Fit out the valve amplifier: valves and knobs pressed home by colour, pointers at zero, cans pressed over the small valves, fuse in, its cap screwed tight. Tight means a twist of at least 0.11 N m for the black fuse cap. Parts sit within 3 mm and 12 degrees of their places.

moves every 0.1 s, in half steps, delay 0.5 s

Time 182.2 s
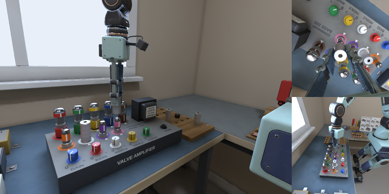C514 R479528367500600500491500400027e544403344

R502536499499504503500
R502540499502506504500
R504540498502508504500
R504532498500506504500
R501520502
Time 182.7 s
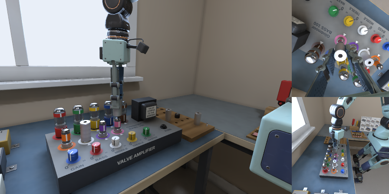C514 R480532367500600500491500400027e542404346

R498508501500488500500
R496504500502478499500e504508514
R496504500500496500500
R496506502498516501500
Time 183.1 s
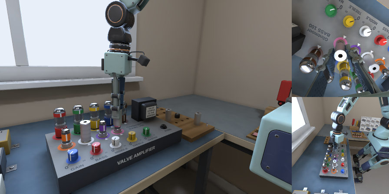C514 R481539366498600500487500401027e540406347

R496506502500502500500
R496506502503482501500
R498508501502490499500
R501504502501506497500
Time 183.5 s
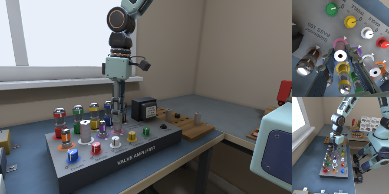C514 R480541366497600500494500400027e540408349

R500502500499508498500
hold
hold
hold
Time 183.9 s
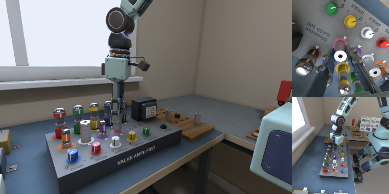C514 R480542366497600500495500400027e540408350

R500508500501500497500
R503516501500500496500
R503518501
R501520502
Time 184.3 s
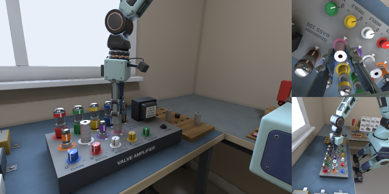C514 R480543366498600500492499400027e539409350

R501524502
R501526502
hold
R501524502
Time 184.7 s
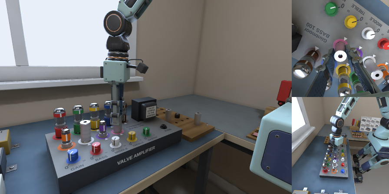C514 R480544366500600500492500400027e538410350

R501518502
R501510502
hold
hold
R501502502
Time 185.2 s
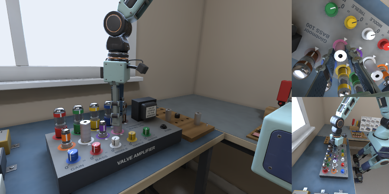C514 R480544366500600500492500400027e537410350

R501496502
hold
R501496502
hold
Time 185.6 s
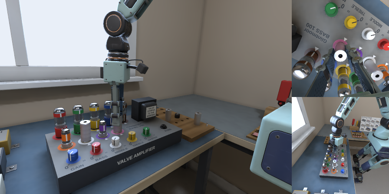C514 R480544366500600500492500400027e538410350

hold
R501486502
R501470502
R500452500
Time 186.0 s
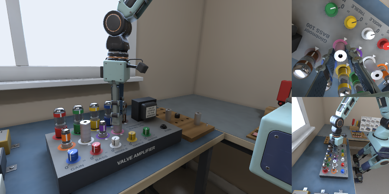C514 R480543366500600500492500400027e538410350

R499436498
R498428496
R492428492
R471450478500494500500
R455484465499490498500
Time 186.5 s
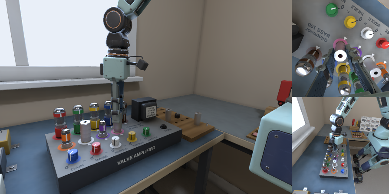C514 R480540367500600500492500400027e539408349

R455512465499490498500
R466528471
R482526484499498503500
R494518496501498502500
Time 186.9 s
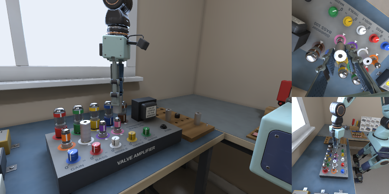C514 R479525366500600500492500400027e545401344

hold
hold
R500500500
hold
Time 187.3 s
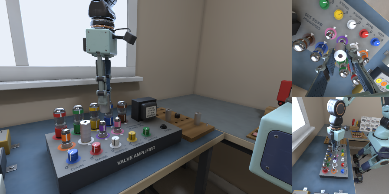C514 R471526359501600500498500400027e539404343

R500502500
R500512500
R499526498
R500534500500502500500
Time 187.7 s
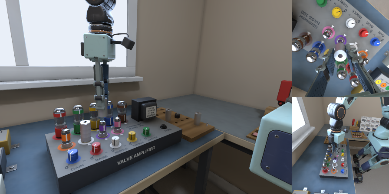C514 R470528359500600500499500400027e538405343

R501536502499504503500
R502540499500506504500
R502540499501508506500
R502530499502508504500
R503520501501504502500
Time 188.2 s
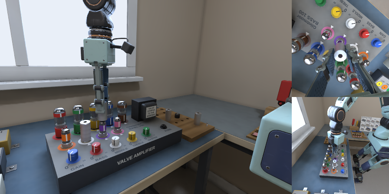C514 R470532358500600500498500400027e537406344

R498510501501488502500
R496504502500476500500
R494504501500494500500
R494504501500516500500
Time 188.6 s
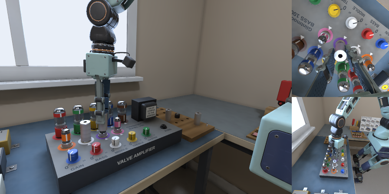C514 R470541358497600500493500400027e534409346

R496500500501504502500
R496500500501482502500
R496500502500488500500
R498502501499506498500
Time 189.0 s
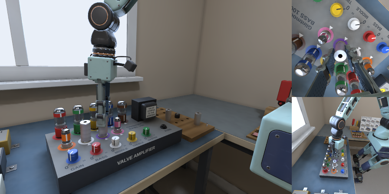C514 R470542359497600500500500400027e533411347

hold
R500502500500504500500
hold
hold
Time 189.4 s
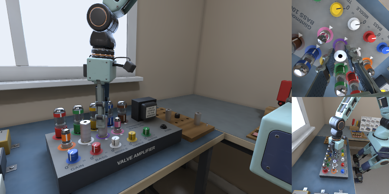C514 R470542358497600500503500400027e533411347

R500506500501500497500
R500514500
R500520500
R501520502
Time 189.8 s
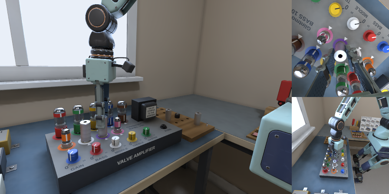C514 R470543358498600500498500400027e532411347

R499524503499500498500
hold
R499526503
R501524502
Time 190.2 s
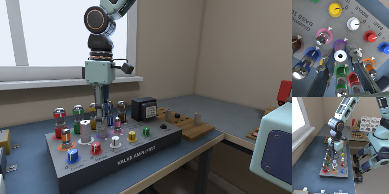C514 R470544358499600500498500400027e531412347

R501518502
R501512502
R501510502
hold
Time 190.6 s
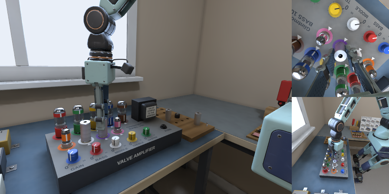C514 R470544358500600500499500400027e531413347

hold
R501502502
R501496502
hold
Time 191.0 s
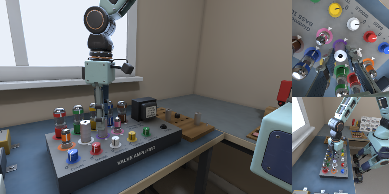C514 R470544358500600500498500400027e531412347

R500496500
hold
hold
R500484500
R500462500
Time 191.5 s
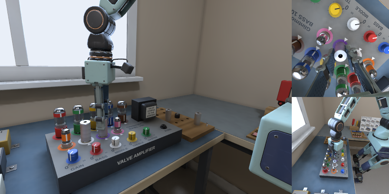C514 R470544358500600500498500400027e531412347

R500436500
R497418499
R489420489e529474486
R473436477e510486487
R444468454
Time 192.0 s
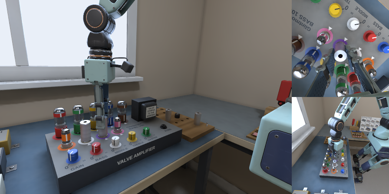C514 R470542358500600500498500400027e532411346

R420498434
R420520434
R438528450
R465526474
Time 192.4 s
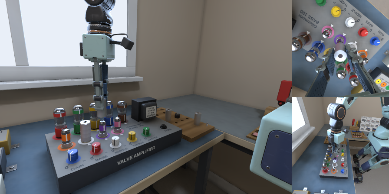C514 R468524357500600500498500400027e538404342

R487520490
R499510498
hold
hold
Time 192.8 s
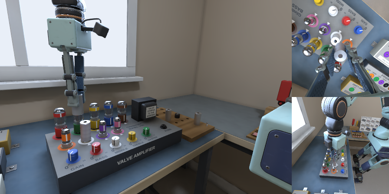C514 R452524345501600500498500400027e526411338

R499514503
R499528503
R498536501498502501500
R500538500499504503500
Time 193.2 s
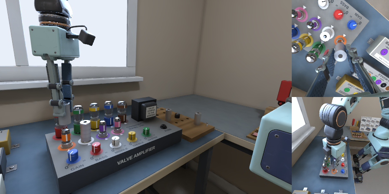C514 R449528342500600500498500400027e524412338

R503540501500506504500
R502540499501508506500
R502532499502508504500
R501520502501502502500
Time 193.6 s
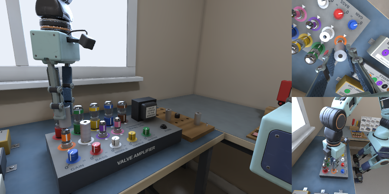C514 R449531343500600500498500400027e523414339

R498508501501486502500
R496504502500476500500
R496506500500496500500
R496502500500518500500
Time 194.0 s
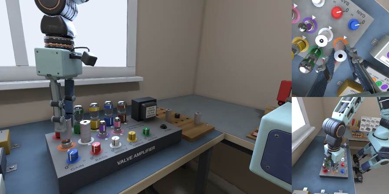C514 R449539343497600500494499400027e521416340

R496498500501504502500
R496500502501482502500
R498502501500488500500
R500502500501504497500
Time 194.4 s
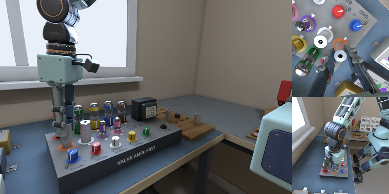C514 R449542343497600500502500400027e520418341

R500502500501508497500
hold
hold
R502508499499500498500
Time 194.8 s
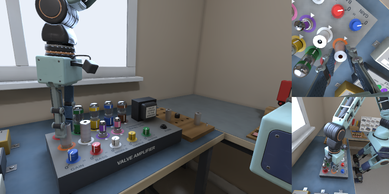C514 R449542343497600500501500400027e520418341

R502516499500500496500
R500520500
R503524501
R503526501
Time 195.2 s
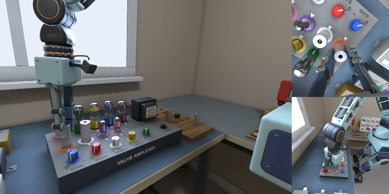C514 R449543343498600500498500400027e519418340

R501526502
R501526502
R501524502
R501516502
